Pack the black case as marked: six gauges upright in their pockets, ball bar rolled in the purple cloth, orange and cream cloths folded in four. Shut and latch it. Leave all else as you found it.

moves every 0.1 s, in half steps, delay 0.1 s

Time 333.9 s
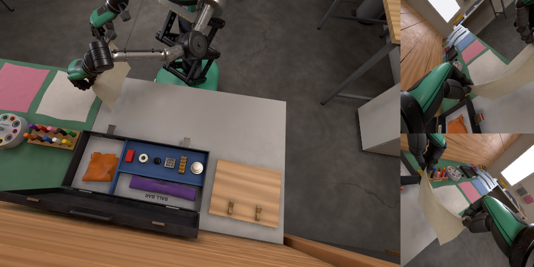C569 R409660410486599496405485472000t516544623i522556626m505555624r487550621l472552609e395588486 L400661362486599503596515477000t512457623i522452625m502452626r488453622l473451610e493651395

R502526500 L500526500
R512520500500500502500 L510522498500498502500
R522514498 L522514496
R532510495498500504500 L534510495502500502500
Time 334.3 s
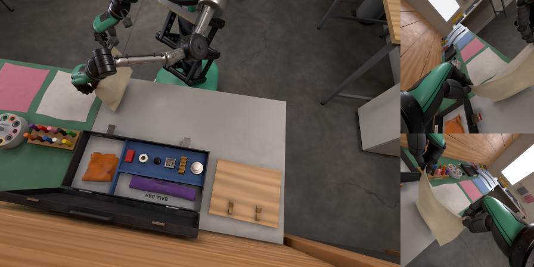C569 R410665410485599496405485473000t516544623i522556626m505555624r487550621l472552609e396590483 L401666362485599503596515478000t512457623i522452625m502452626r488453622l473451610e496654395

R542510493 L540508495502502504500
R546510493 L546510493
R546510493500500502500 L546510493500500502500
R542512493 L542512493
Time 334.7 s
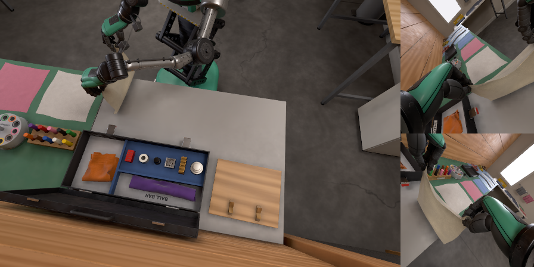C569 R418667408484599495405483473000t516544623i522556626m505555624r487550621l472552609e401592478 L409668361483598504596517478000t512457623i522452625m502452626r488453622l473451610e503659394

R540516495e513528472 L538516495
R536518495e503540470 L536518495
R536520495e501548468 L536520495
R536520495e503544472 L534520495
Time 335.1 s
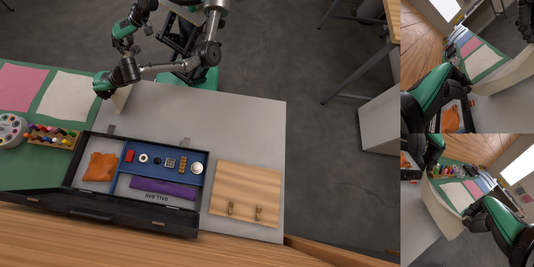C569 R425670407483598496405482473000t516544623i522556626m505555624r487550621l472552609e403598473 L417672359483598503596518478000t512457623i522452625m502452626r488453622l473451610e510662394

R536524495e507546472 L536524495
R534524495e507546474 L534524495e534510501
R532524495e509548474 L534522495
R532522495e511546476 L530522495
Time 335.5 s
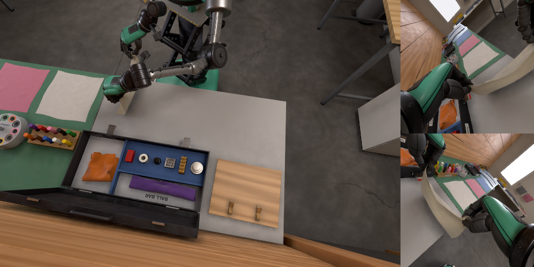C569 R432675406483598496405482473000t516544623i522556626m505555624r487550621l472552609e404607467 L424676358483598503596518478000t512457623i522452625m502452626r488453622l473451610e517664395

R530524497e508548480 L528522497e514508502
R528524497e506550482 L528524497e522514504
R526522497500500498500e506548484 L526522497500500498500
R526524497500500496500e506548486 L526524497500502496500
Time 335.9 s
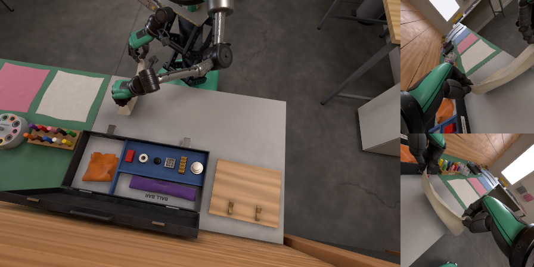C569 R438680404483598496405482473000t516544623i522556626m505555624r487550621l472552609e406617463 L430681357483598504596517478000t512457623i522452625m502452626r488453622l473451610e521667396

R524522497e508544488 L524520497
R522520496500498496500e504542492 L522520496500502496500
R522522498500498496500e504536494 L520522498
R518520496500498496500e506530494 L518520496498500496500
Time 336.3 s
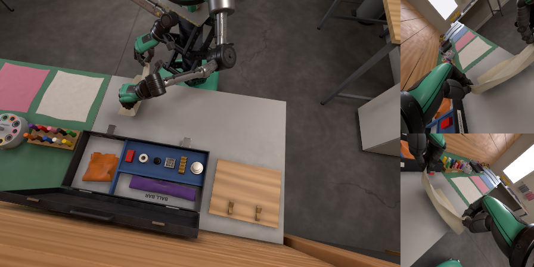C569 R443684404486599496405485472000t516544623i522556626m505555624r487550621l472552609e407626461 L435685356486599504596515477000t512457623i522452625m502452626r488453622l473451610e524668397

R516518496500500496500e508528494 L518518496498500496500
R516518498502500496500e506528496 L516520498498502494500
R516518498502498496500e504528498 L516518498
R514518498500498496500e504526498 L514516498500502496500
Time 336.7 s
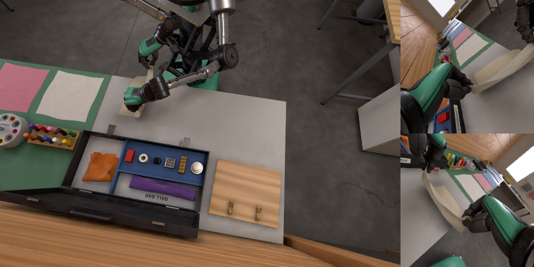C569 R446688403488599497405488472000t516544623i522556626m505555624r487550621l472552609e408631461 L438689356489599503596512476000t512457623i522452625m502452626r488453622l473451610e527669397

R512516498500498496500e504524498 L512514498500500496500
R508508498e504516498 L508510500
hold
hold
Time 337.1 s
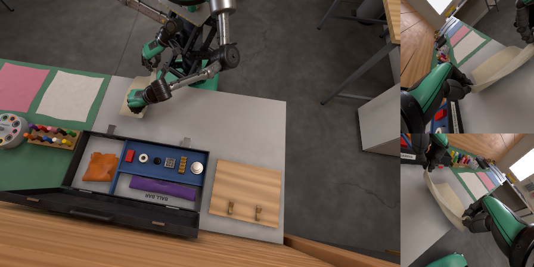C569 R449691403490599497405490471000t516544623i522556626m505555624r487550621l472552609e409635460 L440692355491600503597510476000t512457623i522452625m502452626r488453622l473451610e528669397

hold
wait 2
R498500502
hold
hold
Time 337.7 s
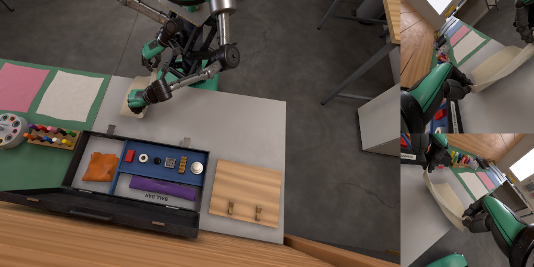C569 R448691403490599497405490471000t516544623i522556626m505555624r487550621l472552609e409635460 L440692355490600503597510476000t512457623i522452625m502452626r488453622l473451610e528669397

hold
R494504502502500494500 L492502502498502494500
R488508504504498488500 L484506506496504490500
R480510506506496486500 L476508507494506486500
R478512508506496486500 L474510507494504486500
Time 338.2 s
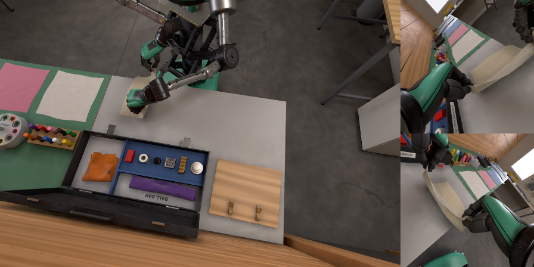C569 R447692403495600498405495470000t516544623i522556626m505555624r487550621l472552609e405636462 L439693356495600501597505475000t512457623i522452625m502452626r488453622l473451610e524668396

R476514507504498486500 L472512507494502486500
R476516507504500486500 L474516507496500486500
R472518507504500486500 L470516509496500486500
R470520507506500486500 L466518507496500486500
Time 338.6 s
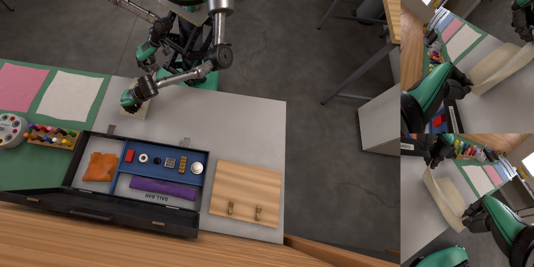C569 R443695405505600502405505468000t516544623i522556626m505555624r487550621l472552609e398638466 L434696357505600498596495473000t512457623i522451625m502452626r488453622l473451610e517667396

R468522509504500488500 L464520509496500488500
R468522509504500490500 L464522509496500490500
R468524509504500490500 L468526509496500490500
R470524507504500490500 L468526507496500490500
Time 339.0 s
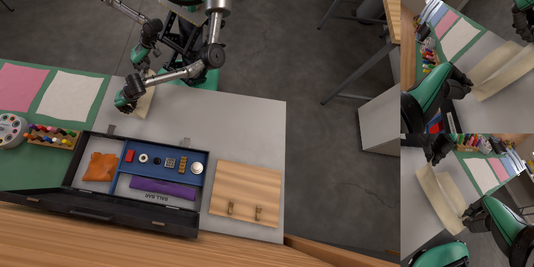C569 R436700407513599505406514469000t516544623i522556626m505555624r487550621l472552609e391641470 L427700359513599496595486473000t512457623i522451625m502452626r488453622l473451610e510666396

R472528507504500490500e474508521 L470526507496500490500
R476528505502500490500 L472526507496500492500
R476528505502500492500 L474526505496500492500
R478530506502500492500 L476530505498500492500
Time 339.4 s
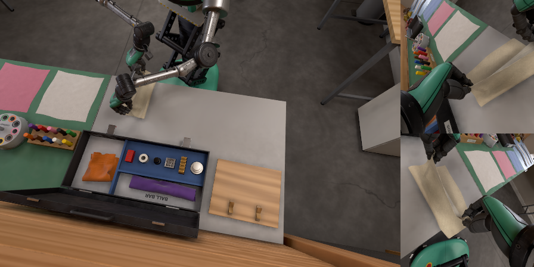C569 R431705408520598507407521469000t516544623i522556626m505555624r487550621l472552609e386643474 L421706361520598494594479474000t512456623i522451625m502452626r488453622l473451610e503665397

R480528506504500492500 L478528506498500492500
R482526506502500494500 L482526506498500494500
R486522504502500494500 L484522504498500496500
R488522504 L486520504498502496500
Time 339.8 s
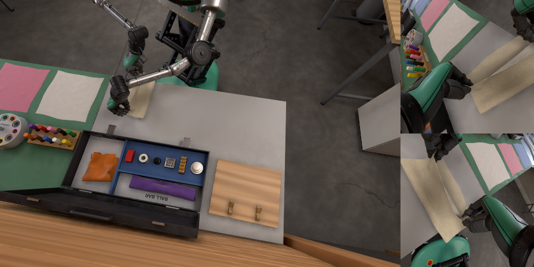C569 R428711409525597509408526469000t516544623i522556626m505555624r487550621l472552609e384646477 L417712362525597493593474474000t512456623i522451625m502452626r488453622l473451610e497665399

L492512502
R498504502
hold
hold
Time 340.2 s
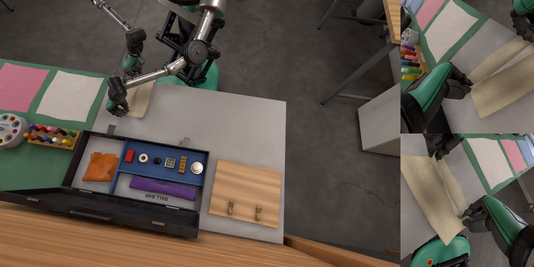C569 R426713409526596509409528470000t516544623i522556626m505555624r487550621l472552609e383647478 L415714362527596492592472473000t512456623i522451625m502452626r488453622l473451610e495665399

hold
R508500500 L506500500
R518500498 L508500498
L508500498
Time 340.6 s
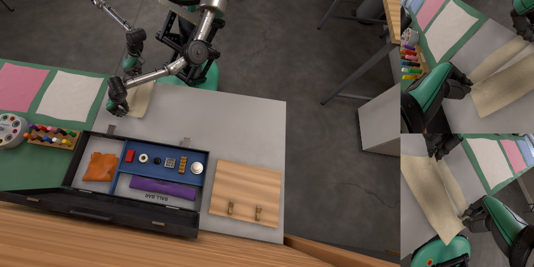C569 R427713409526596509409527470000t516544623i522556626m505555624r487550621l472552609e384647477 L416714362527596492592472473000t512456623i522451625m502452626r488453622l473451610e496665399

L504498500500500502500t506475488i497516492m503509495
R500498502496500508500t500502499i499496498m500501500r500504501l500504500 L500498500504498510500t505484493i498509496m502503497r499495500l499496500
R500498502494500518500t499491501i499504500m499507501r500512501l499509500 L498498500506498518500t504502499i499494500m501491499r499489500l498488500
R500498502491498524500t499484502i499510500m499511501r500516501l500512500 L500500500507500524500t503516501i499485500m501490497r500486500l499483500
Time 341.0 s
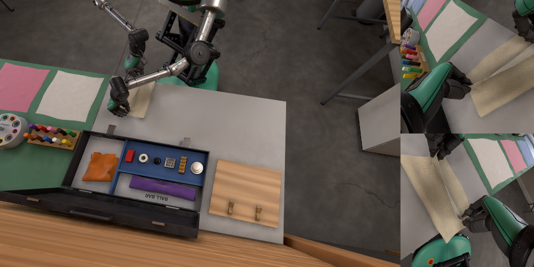C569 R428713409523597508408524469000t516544623i522556626m505556624r487552622l472554609e385647476 L416714362523597494594477474000t512455623i522450626m503450627r487450622l472449610e499667399

R498500502491498526500t500484502i499510500r500511499l500512500e516486484 L500500500507500526500t503519502i499482501m501485499r500484500l500485500
R496500504489500526500m500505500r500506499l501508500 L496500500507500526500t502517502i499487499m501488500r501490500l501492500
R496500504491500524500t500497500i500502500l500505500 L494500502505500524500t500506501i500496500m500493501r500495500l501496500
R494500504494500516500l500502500 L494502502504500516500t500501500m500499500
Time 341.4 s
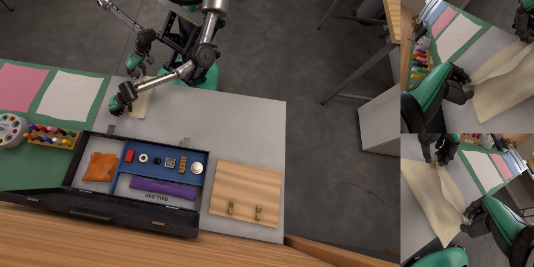C569 R427713409505600502405505468023t515527625i521566625m504566625r487566621l472567609e388645473 L415714362505600499596495473026t515474624i521432625m504434625r488434622l472432610e504671400

R492500502 L492500502
Lt500499500i500501500
R494500502 L492500502
R492498502 L492500502
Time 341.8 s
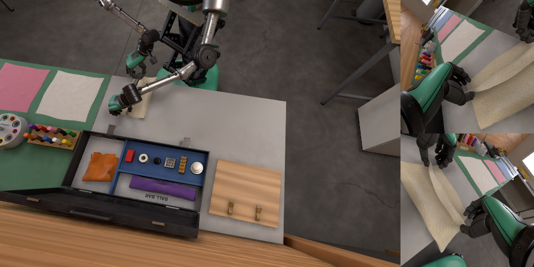C569 R426713409500600500405500468024t515528625i521566626m504566625r487567621l472568609e388645473 L414714362500600500596500473025t515473624i521433626m504434625r487433622l472431610e504671401

R488498502 L488498504
R484498502 L484498504
R482498504 L482498504
R482496504 L484496504
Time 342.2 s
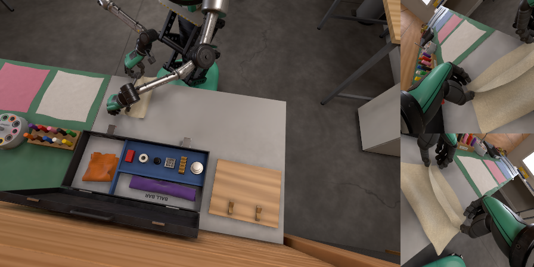C569 R423713410500600500405500468024t515528625i521566626m504566625r487567621l472568609e386644474 L411714363500600500596500474025t515473624i521433626m504434625r487433622l472431610e501671401

R484494504 L484494504
R484488504 L484488502
R486482504 L486482502
R488472502 L488472502
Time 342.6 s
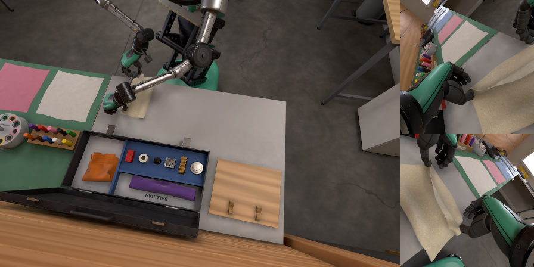C569 R420711410500600500405500468024t515528625i521566626m504566625r487567621l472568609e384643476 L408712363500600500596500474025t515473624i521433626m504434625r487433622l472431610e498669401

R492466502e492478502 L492464502
R496458500e494474502 L496456502
R498456500e496476500 L500456502
R500468500 L500466500
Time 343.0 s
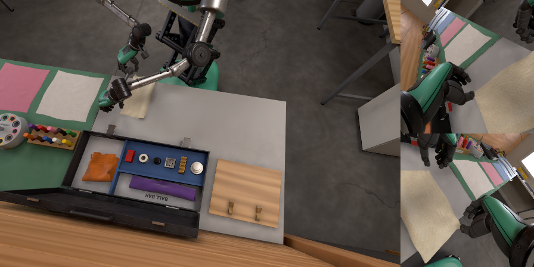C569 R418704411500600500405500468024t515528625i521566626m504566625r487567621l472568609e382638477 L407705364500600500596500473025t515473624i521433626m504434625r487433622l472431610e498667400

R500488502
hold
hold
hold
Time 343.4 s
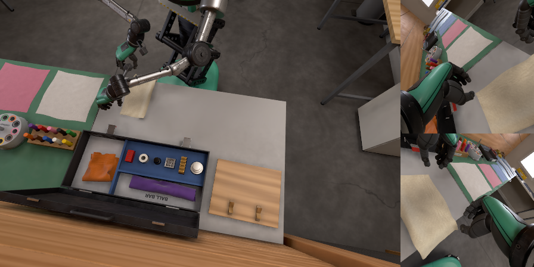C569 R418702411500600500405500468024t515528625i521566626m504566625r487567621l472568609e382638477 L407702363500600500596500473025t515473624i521433626m504434625r487433622l472431610e497666399

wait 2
Rt500499500i500502500
Rt500490501i499512502m500492494r500495498l501499499
Rt500477502i497526502m501479476r501482486l503487495
Rt500467499i495531499m502478461r503472464l506475480
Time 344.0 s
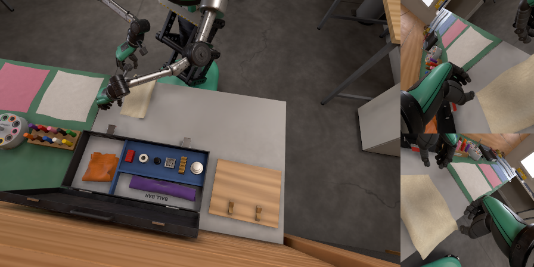C569 R418702411500600500405500468035t515517626i520580628m505555616r487559617l473564608e382638477 L407703363500600500596500473025t515473624i521433626m504434625r487433622l472431610e497666399

Rt500471497i495525496m501488461r503481454l506474463
Ri497514496m501499476r501494467l503486460
Rt500492498m501501490r500501482l501496476
Rm500500496
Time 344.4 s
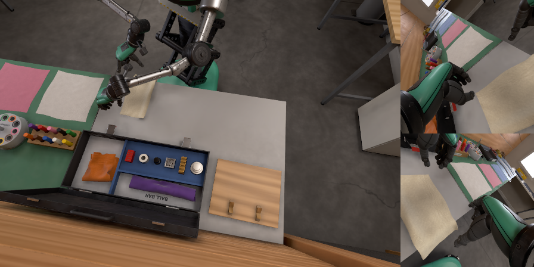C569 R418702411500600500405500468071t515489623i515605624m506544576r490540570l479539564e382638477 L407703364500600500596500473025t515473624i521433626m504434625r487433622l472431610e497666399

Rr500501497l500500498
R504498504498494504500t500503501i500496501r500501498l500501496 L510494500502500502500t500503500i500497500m500497500r500497500l500497500
R508494510496484510500t500512503i500488503m500500498r500500497 L526484499502500504500
R512492516492474514500t500502501i500498501m501500500r500500499 L540476497502498506500t500505500i500495500m500495500r500495500l500495500
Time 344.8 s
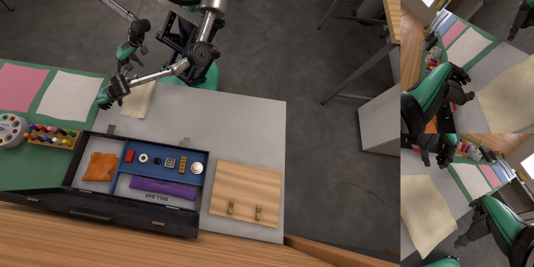C569 R419701411498600499407497463065t515492624i515600625m506543574r490540566l479539560e382637477 L408702363499600501596501473029t515475624i521431626m504431625r487431622l472429610e500667399

R512490518490472516500t500499500i500502500 L546472497502498506500
R512492520490472516500t500498499i500502499m500500501r500500501 L548474497502500506500t500504500i500496500m500496500r500496500l500496500e550504491
R512492520490472516500t500501500i500499500 L546474497502500506500t500504500i500496500m500496500r500496500l500496500
R512492518490470516500t500503501i500498501 L546474497502500506500t500504500i500496500m500496500r500496500
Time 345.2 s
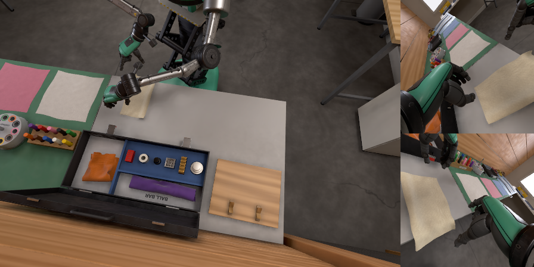C569 R421700415488599490417484447064t515492624i515600625m506543574r490540566l479539560e380634479 L418696363494600501596506474039t515480624i521426626m504426625r487426622l472424610e510669397

R512492518490470516500t500508502i500491502m500500499r500500499l500500499 L544474497502498506500t500505500i500496500m500495500r500495500l500496499
R514496518490472516500t500500499i500497500m500501500r500500501l500499500e494480506 L546476497502498504500i500497500
R514500516490472516500t500500499i500499499m500501500r500500501l500500501e496480504 L546478501502498504500t500504500i500496500m500496500r500496500l500496500
R516506512486472514500t500500499i500501499m500500501l500500501 L548482503502496502500t500504500i500496500m500497500r500497500l500496500
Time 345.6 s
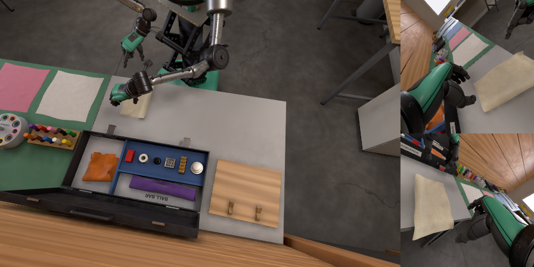C569 R423699418480596479432471433059t515496625i515596626m506544574r490540566l479539560e379631481 L427691362491600502596510476048t515485624i521422626m504421625r487421622l472419609e519669397

R518514508484474514500t500505501i500495501m500499499r500500499l500500499 L548484505m500497500r500497500
R520520506480476512500t500514501i500486501m500500497r500500497l501500497 L548486507500494500500t500503500i500497500m500497500r500497500l500497500
R522524506480474512500t500502500i500498500m500500499r500500499l501500500 L550486507500494500500
R522524506480474512500t500506500i500495500m500500499r500500499l500500499 L550488507502494500500t500503500i500497500m500498500r500497500l500498500
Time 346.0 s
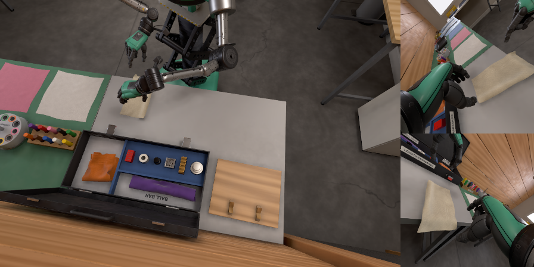C569 R427702418476590463448456427045t515505625i515587626m506544572r490540565l479539558e379632480 L436688363490599502597510479056t515488624i521418626m504418625r487417622l472415609e529670398

R522522506480474512500t500495499i500507499m500500502r500500502l500500501e504526496 L550486507502496500500m500498500
R522522506480474512500t500498499i500502499r500500501l500500501e498538504 L548488509500496500500t500503500i500498500m500497500r500498500l501498500
R520524506482474512500t500497499i500504499e494544510 L548488507500494498500m500498500
R518526504480476512500t500501500i500499500e492546512 L548486509500494498500t500503500i500498500m500498500r500498500l501500501
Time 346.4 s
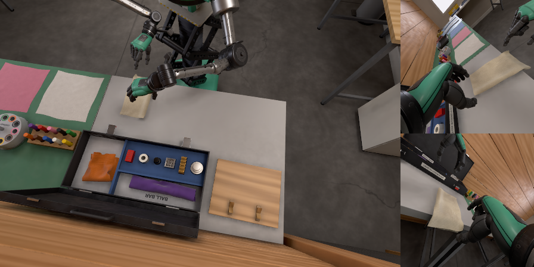C569 R431706419477582448466443426050t515502624i515591625m506544574r490540566l479539559e380638480 L446686364490599502598510483061t515491625i521415626m504415625r487415622l473412609e538669400

R514530504478476510500t500499500i500501500e494550514 L550486507502494500500l500499500
R508534500474478507500t500499500e496552516 L550486507502494500500t500502500i500497500m500497500r500497500l500498500
R502540498472480507500t500499500e498556520 L550486507l500498499
R500546496472482507500e502562522 L548486509500496500500t500502500i500497500m500497500r500497500l499495499
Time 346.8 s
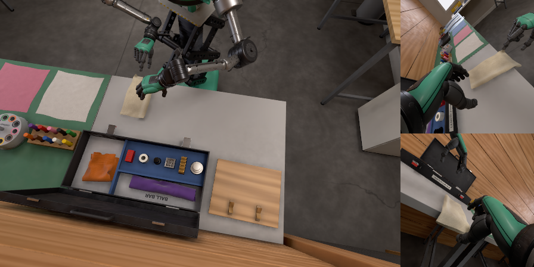C569 R433713418481570432481429432051t515501624i515592625m506544574r490540566l479539559e379648483 L456683366490599502599510487066t515494625i521413626m504412625r487412622l473413610e548667403

R498550496472482507500e503564524 L548488507500494500500
R498538498476484505500e504550520 L538490505
R500520500 L520494502
hold
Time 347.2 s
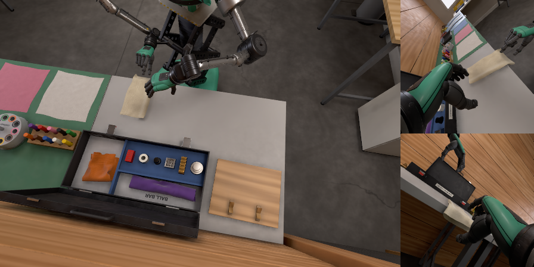C569 R433720417485558420490419443051t515501624i515592625m506544574r490540566l479539559e379658487 L464681366490599501599511490069t515495625i521411626m504411625r487410622l472409608e556665405

R500498498
L500500500
hold
hold
R500506494490500500500t500499500i500501500e504522508
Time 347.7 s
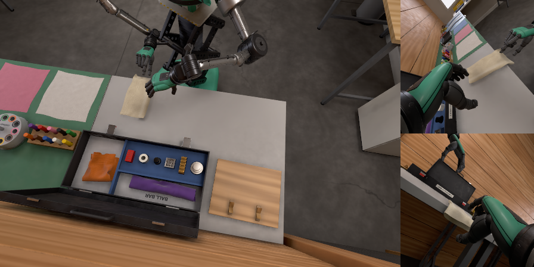C569 R433720417486558420490419443051t515501624i515592625m506544574r490540566l479539559e379658487 L464681366490599502599510490069t515495625i521411626m504411625r487410622l472408608e555665405

R498512486482500502500t500501500i500499500e508542516
R498516480478500504500i500499500e512552520
R497512474480500504500t500502500e514546518
R495508466t500505500i500495500m500500499e510536516
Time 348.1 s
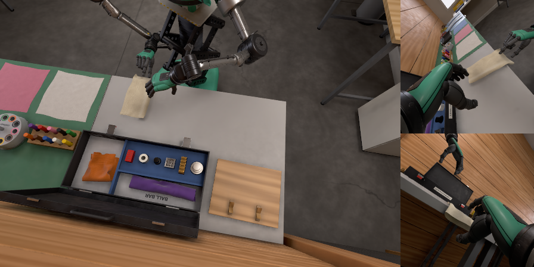C569 R432722414485549414491413452050t515502624i515591625m506544574r490540566l479539559e382667490 L464681366490599502599510490069t515495625i521411626m504411625r487410622l472408608e555665405

R493506460t500501500i500499500m500499500e506526514
R493502460m500500501e504520514
R495500466t500501500i499500500m500500501e504518514
R494500478t500501500i500499500
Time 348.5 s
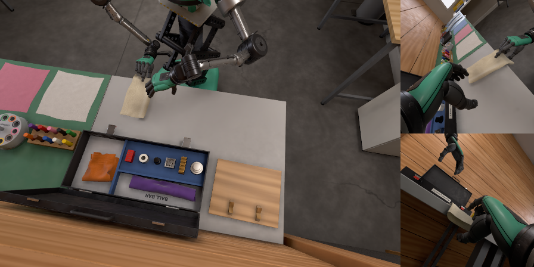C569 R431723406484546412492411455048t515504624i515590625m506543575r490540566l479539559e383671493 L464681366490599502599510490069t515495625i521411626m504411625r487410622l472408608e555665405

R498498488t500502500i500497500
Rt500503500i500497500m500500499
R502496500t501511500i501489500m500500497r500500498l500500498
R502496506t500504500i500496500m500500499r499500500l501500500
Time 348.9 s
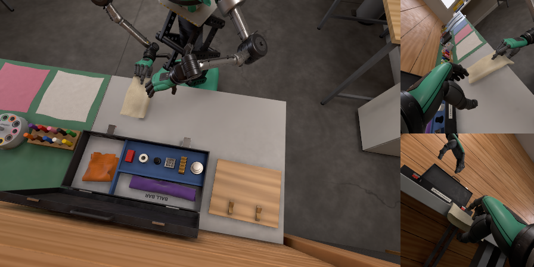C569 R430723403484546412492411455043t515507624i515586625m506544574r490540566l479539559e383672493 L464681366490599502599510490069t515495625i521411626m504411625r487410622l472408608e555665405

R500496508498500500500t500502500i500497500m500500501r500500501l500500501
R502496512t500511499i501489499m500500499r500500499l500500499
R502496514t500503500i500496500m500500501r500500501l500500501e494506516
R504494516t500499500e492506518
